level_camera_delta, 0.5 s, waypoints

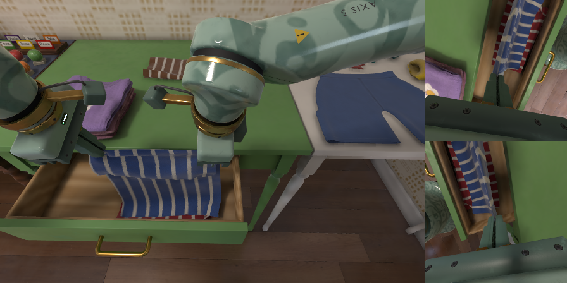R -7 303 228, -10 97 24, 0 -24 97, 2. L -221 298 229, 11 96 24, 1 24 -97, 2. Base. Head 0 50. Camera 1200, 0 77 64, 100 0 0

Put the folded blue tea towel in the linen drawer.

R500573556521501500499 L500576558520499500499 B500500500
